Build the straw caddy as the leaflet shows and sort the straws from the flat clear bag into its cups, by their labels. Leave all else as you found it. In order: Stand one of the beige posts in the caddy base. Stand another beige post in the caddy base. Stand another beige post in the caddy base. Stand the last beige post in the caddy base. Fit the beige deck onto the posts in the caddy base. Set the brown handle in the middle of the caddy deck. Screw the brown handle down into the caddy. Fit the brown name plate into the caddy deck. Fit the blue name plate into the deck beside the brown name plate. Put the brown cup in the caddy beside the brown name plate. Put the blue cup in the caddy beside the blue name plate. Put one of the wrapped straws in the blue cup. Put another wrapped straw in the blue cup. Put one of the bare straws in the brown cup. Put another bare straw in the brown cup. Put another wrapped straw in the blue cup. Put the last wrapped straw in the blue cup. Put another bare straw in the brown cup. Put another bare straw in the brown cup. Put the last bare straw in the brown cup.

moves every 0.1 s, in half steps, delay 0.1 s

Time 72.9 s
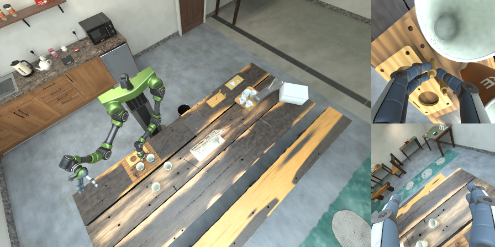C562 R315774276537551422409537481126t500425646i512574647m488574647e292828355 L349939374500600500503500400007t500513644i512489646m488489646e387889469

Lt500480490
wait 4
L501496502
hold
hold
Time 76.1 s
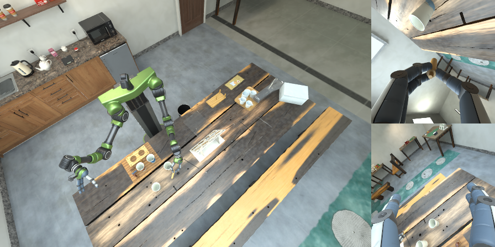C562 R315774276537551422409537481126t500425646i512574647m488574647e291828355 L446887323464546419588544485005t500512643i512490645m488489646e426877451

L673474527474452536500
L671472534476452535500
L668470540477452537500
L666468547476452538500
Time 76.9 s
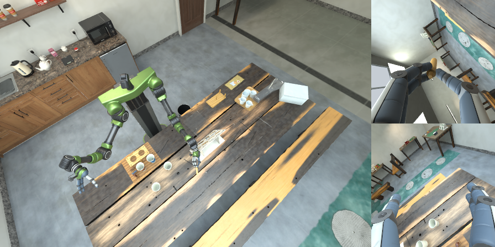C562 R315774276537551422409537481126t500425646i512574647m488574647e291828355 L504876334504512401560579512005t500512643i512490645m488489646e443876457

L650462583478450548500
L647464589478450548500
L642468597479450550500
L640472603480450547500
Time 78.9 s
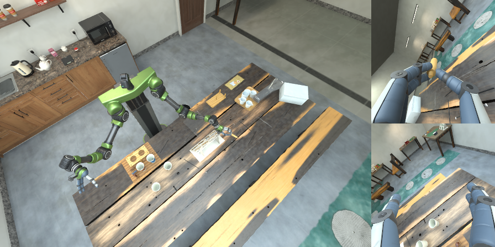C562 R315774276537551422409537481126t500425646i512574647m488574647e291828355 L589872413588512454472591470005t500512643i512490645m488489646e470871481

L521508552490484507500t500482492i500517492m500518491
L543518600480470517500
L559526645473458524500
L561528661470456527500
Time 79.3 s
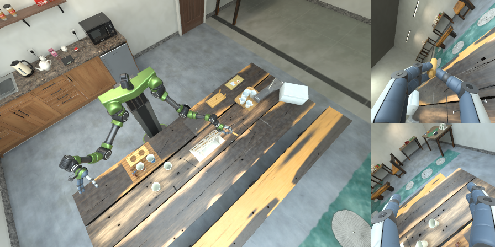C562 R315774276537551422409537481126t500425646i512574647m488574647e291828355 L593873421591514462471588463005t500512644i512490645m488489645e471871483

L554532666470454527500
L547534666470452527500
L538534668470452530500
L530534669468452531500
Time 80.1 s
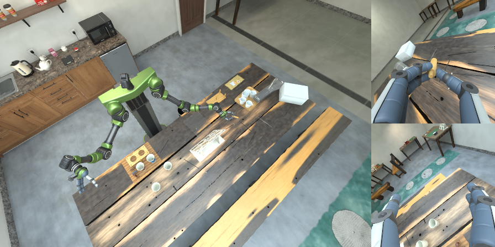C562 R315774276537551422409537481126t500425646i512574647m488574647e291828355 L606886475591541502476558422005t500512644i512490645m488489645e476872500

L471544667468452541500
L460546666467452544500
L449550661467450544500
L441550657467450544500
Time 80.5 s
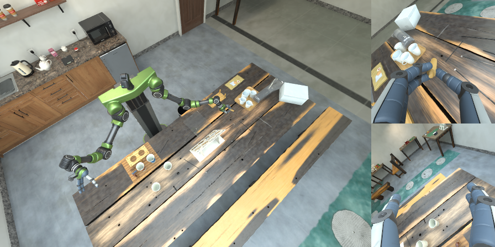C562 R315774277537551422409537481126t500425646i512574647m488574647e291828355 L601894502577562516488538408005t500512644i512490645m488489645e477871509

L432554651469450542500
L425556649469450542500
L417558645470450540500
L413560643470448540500
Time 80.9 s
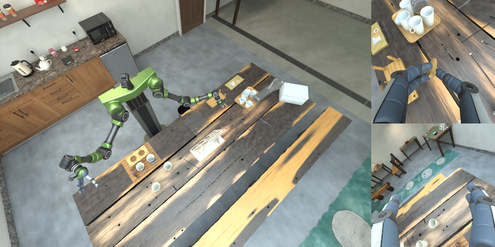C562 R315774277537551422409537481126t500425646i512574647m488574647e291828355 L592902524557579521505522403005t500512644i512490645m488489645e476872519

L407562637470448537500
L402564634470446537500
L396566628470444534500
L392568624469442532500
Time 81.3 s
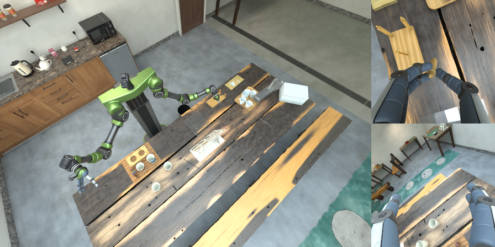C562 R315774277537551422409537481126t500425646i512574647m488574647e291828355 L575913549530594519533508406005t500512644i512490645m488489645e472873529

L387570617468442531500
L387568610467442529500
L397566593472448526500
L414558573477456522500
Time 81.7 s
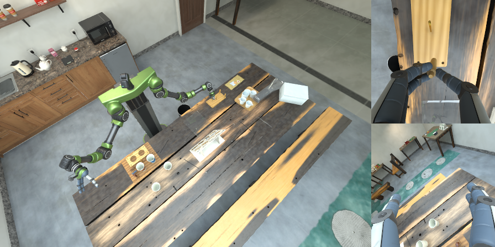C562 R315774277537551422409537481126t500425646i512574647m488574647e291828355 L557925567508599507561501420005t500512644i512490645m488489645e466876538

L443548544485472513500
L469538522
L489524508
hold
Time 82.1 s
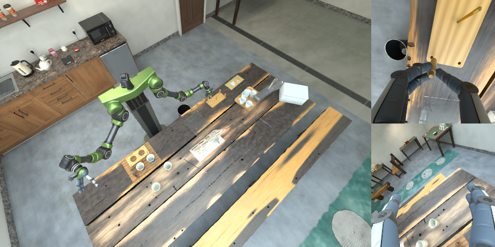C562 R315774277537551422409537481126t500425646i512574647m488574647e291828355 L548933574500600499572499431005t500512644i512490645m488489645e461878543

hold
hold
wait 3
L497500500
hold
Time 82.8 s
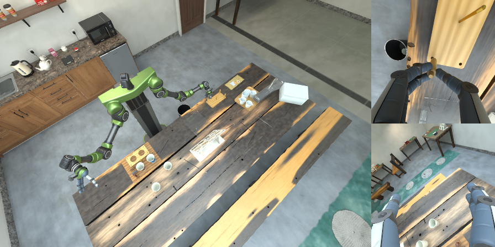C562 R315774277537551422409537481126t500425646i512574647m488574647e291828355 L548933574500600500572500431005t500512644i512490645m488489645e461878543

hold
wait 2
L498502501501500502500
L500506500505500504500
L500510500506500505500
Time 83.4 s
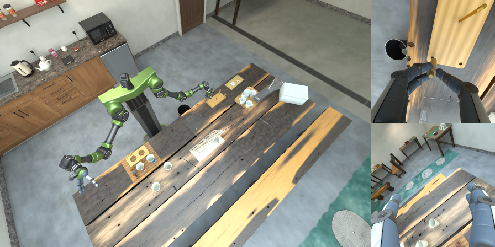C562 R315774277537551422409537481126t500425646i512574647m488574647e291828355 L548934574500600500572500431005t500512644i512490645m488489645e461878543

L499512498508500507500
L499512498506500505500
L499514498506500505500
L499514498
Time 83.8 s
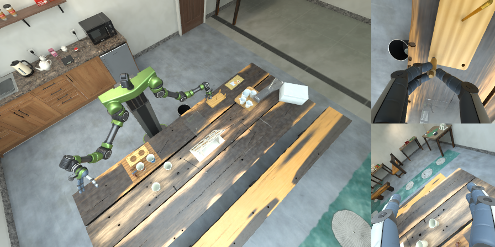C562 R315774277537551422409537481126t500425646i512574647m488574647e291828355 L548935574497600503572504431005t500512644i512490645m488489645e462878542

L498514501504500502500
L498514501
L498514501
L498514501
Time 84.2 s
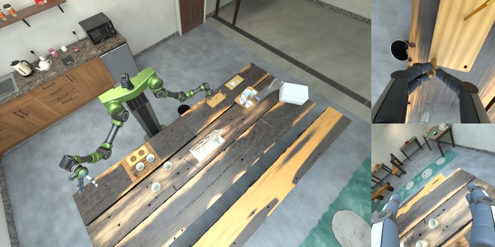C562 R315774277537551422409537481126t500425646i512574647m488574647e291828355 L548938574495600506572508431005t500512644i512490645m488489645e462878541

L498512501
L498512501
L498512501
L497514500
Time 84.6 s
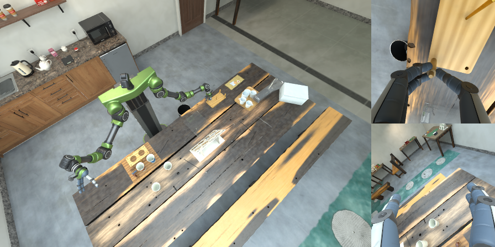C562 R315774277537551422409537481126t500425646i512574647m488574647e291828355 L548940574495600506572508431005t500512644i512490645m488489645e462878541

L498500501
hold
hold
hold
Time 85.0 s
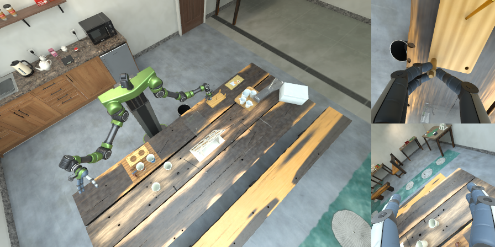C562 R315774276537551422409537481126t500425646i512574647m488574647e291828355 L548940574495600506572508431005t500512644i512490645m488489645e463877541

hold
hold
Lt500487495i500513495m500514494
L497500500t500495498i500504498m500505498
Lt500501500i500499500m500499500
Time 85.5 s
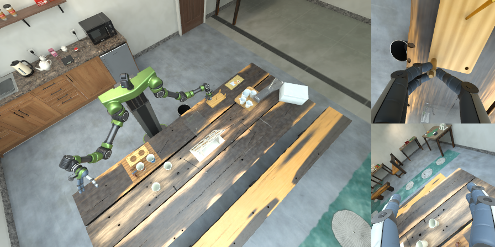C562 R315774277537551422409537481126t500425646i512574647m488574647e291828355 L548940574495600506572508431005t500512644i512490645m488489645e463877541

Lt500502500i500498500m500498500
Lt500503500i500497500m500497500
Lt500504500i500496500m500496500
L500500503t500508500i500491500m500492500
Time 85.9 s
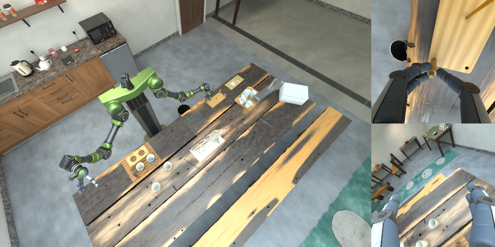C562 R315774277537551422409537481126t500425646i512574647m488574647e291828355 L548940574495600506572508431010t500515644i512488646m488487646e462878541

Lt500507501i500491501
Lt500504501i500494501m500495501
hold
hold
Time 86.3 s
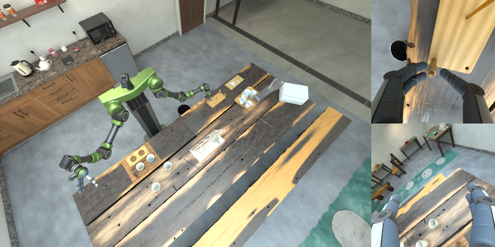C562 R315774277537551422409537481126t500425646i512574647m488574647e291828355 L548940574495600506572508431026t500522645i512479646m488479646e462878541

hold
L498496501
L498478501
L496456498
L487422479502502496500
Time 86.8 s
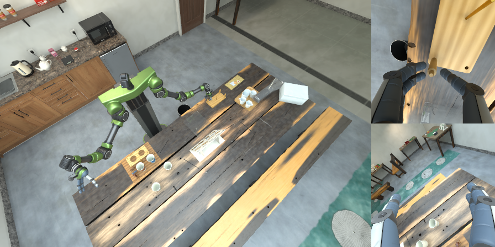C562 R315774277537551422409537481126t500425646i512574647m488574647e291828355 L548939574495600506572508431027t500523645i512478647m488478647e462878541

L473400456505506494500
L449394416508510494500
L427404380508512494500
L409430349504514499500
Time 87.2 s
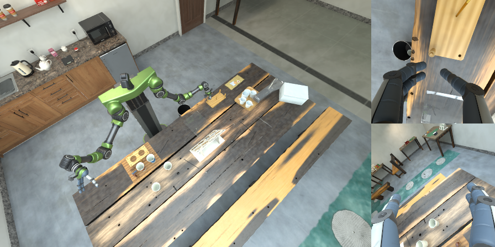C562 R315774277537551422409537481126t500425646i512574647m488574647e291828355 L543924566499600509570507429027t500523645i512478647m488478647e458883537

L398454330502514503500
L392478321498516507500
L389492318495518511500
L387502318494520512500
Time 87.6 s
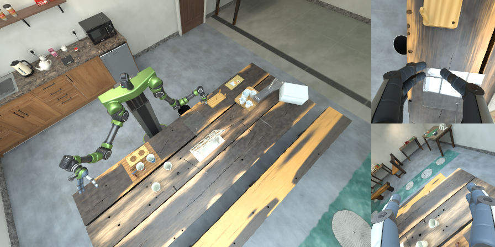C562 R315774276537551422409537481126t500425646i512574647m488574647e291828355 L527916539499599511564509424027t500523645i512478647m488478647e444893524

L385506319494522512500
L381508320492524513500
L377506322492526513500
L374506324491530514500
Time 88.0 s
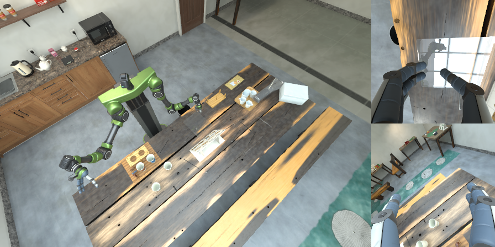C562 R315774276537551422409537481126t500425646i512574647m488574647e291828355 L511916514495599509555510417027t500523645i512478647m488478647e428899514

L372504328491534514500
L369502331491538514500
L367500332489540515500
L362498336490544517500
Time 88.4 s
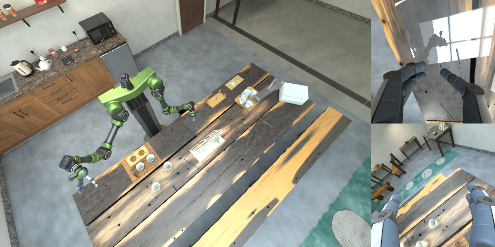C562 R315774276537551422409537481126t500425646i512574647m488574647e291828355 L488917482489599507537511408027t500523645i512478647m488478647e415901510

L359496338490548520500
L354494344490550520500
L347490349489552523500
L342488355491554521500
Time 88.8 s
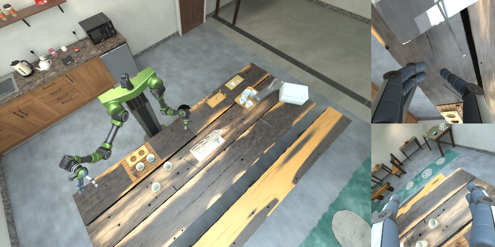C562 R315774276537551422409537481126t500425646i512574647m488574647e291828355 L469916460483598507514509401027t500523645i512478647m488478647e410901510

L337484362492556523500
L332484365494556522500
L328482370493556520500
L327480372493554518500
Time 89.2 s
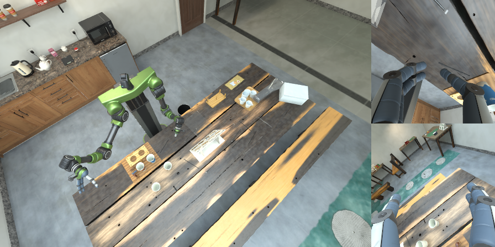C562 R315774276537551422409537481126t500425646i512574647m488574647e291828355 L440914434474596511480506402027t500523645i512478647m488478647e411901507

L325478373492554513500
L323478374490552510500
L322478375486550505500
L320480376484546502500
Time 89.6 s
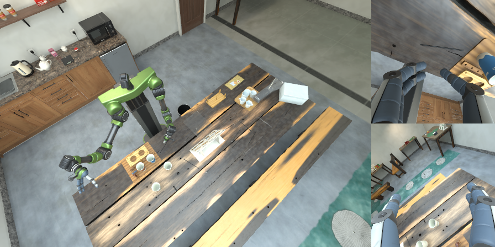C562 R315774276537551422409537481126t500425646i512574647m488574647e291828355 L412911414472595516451501413027t500523645i512478647m488478647e414900495

L319480377481544501500
L318482380479540498500
L315486383478538497500
L315494385475538493500
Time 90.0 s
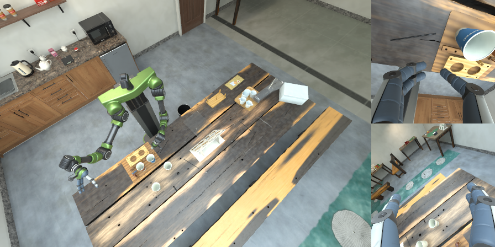C562 R315774276537551422409537481126t500425646i512574647m488574647e291828355 L384908394477596514432494427027t500523645i512478647m488478647e409896479

L314506388475538489500
L319528392475538483500
L327552399476538478500
L355574417481536474500
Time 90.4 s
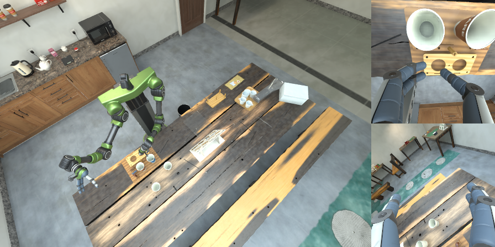C562 R315774276537551422409537481126t500425646i512574647m488574647e291828355 L355910376486599507418492444027t500523645i512478647m488478647e398888463

L391586439485532476500
L435576466490522483500
L467558485493512490500
L488534497
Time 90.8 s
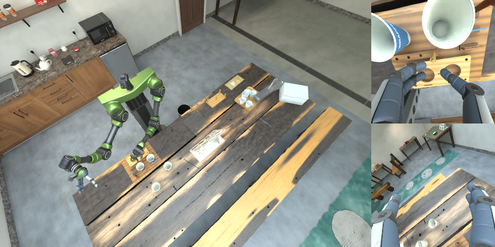C562 R315774276537551422409537481126t500425646i512574647m488574647e292828355 L338923366499600501409500459027t500523645i512478647m488478647e386879454

hold
hold
hold
hold
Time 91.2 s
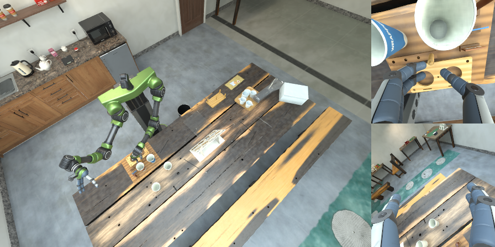C562 R315774276537551422409537481126t500425646i512574647m488574647e292828355 L337926366500600500409500459027t500523645i512478647m488478647e385878454

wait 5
L502498503
hold
hold
hold
L504518505
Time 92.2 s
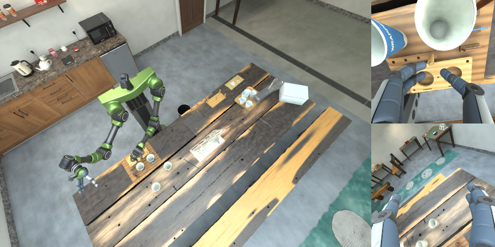C562 R315774276537551422409537481126t500425646i512574647m488574647e292828355 L337926366500600500409500460027t500523645i512478647m488478647e385879454

L506538505
L508560504
L505566504
L504556505
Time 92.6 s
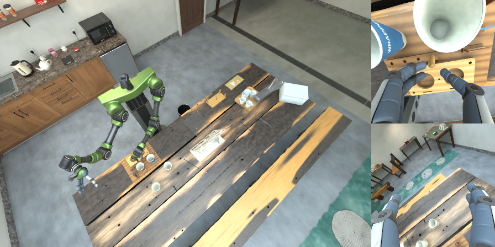C562 R315774276537551422409537481126t500425646i512574647m488574647e292828355 L338929366500600500409500460027t500523645i512478647m488478647e386879454

L502538503
L502520503
hold
hold
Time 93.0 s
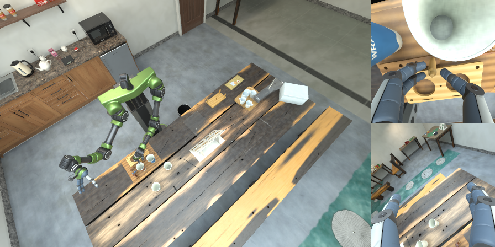C562 R315774276537551422409537481126t500425646i512574647m488574647e292828355 L338938366500600500409500460027t500523645i512478647m488478647e386879454

L500498503t500497500i500504500m500504500
Lt500496500i500505500m500505500
Lt500496500i500505500m500505500
Lt500496500i500505500m500505500
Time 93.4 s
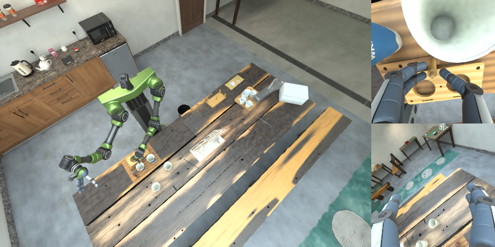C562 R315774276537551422409537481126t500425646i512574647m488574647e292828355 L339939366500600500409500460022t500520645i512481647m488481647e386879454

Lt500496500i500505500m500505500
Lt500496500i500505500m500505500
Lt500496500i500505500m500505500
Lt500501500i500505500m500506500
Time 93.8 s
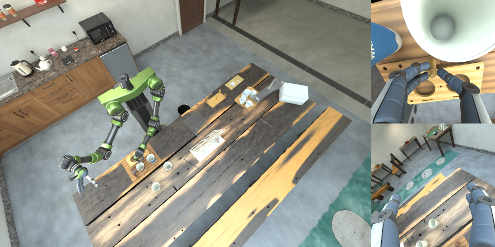C562 R315774276537551422409537481126t500425646i512574647m488574647e292828355 L338939366500600500409500460012t500516645i512487647m488486647e386879454

Lt500499499i500501499m500502499
Lt500490496i500506497m500507497
Lt500480491i500512494m500512494
Lt500476488i500517492m500518491
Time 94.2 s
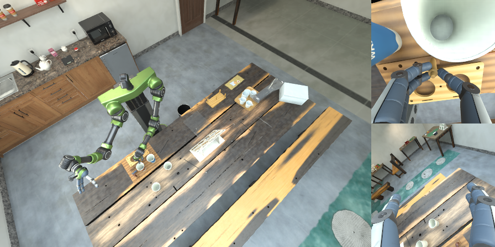C562 R315774276537551422409537481126t500425646i512574647m488574647e292828355 L338939366500600500409500460009t500515645i512489646m488489647e386879454

Lt500478489
Lt500480490m500519491
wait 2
L500478503
L504452505499502498500
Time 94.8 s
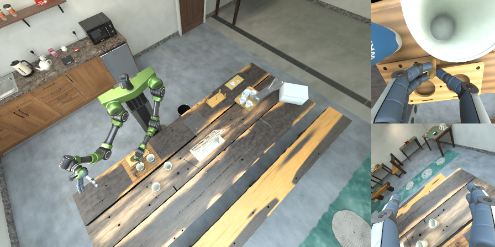C562 R315774276537551422409537481126t500425646i512574647m488574647e292828355 L338939366500600500409500460006t500512644i512491646m488489646e386879454

L517400513490514497500
L533358525482528493500
L562332544473538487500
L589332561467544482500
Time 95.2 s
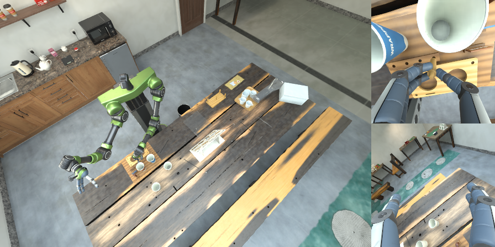C562 R315774276537551422409537481126t500425646i512574647m488574647e292828355 L340926367501600496406500465006t500512644i512491646m488489647e387881456

L623354576462546476500
L647384586459544471500
L671420588457542465500
L684452589456538460500
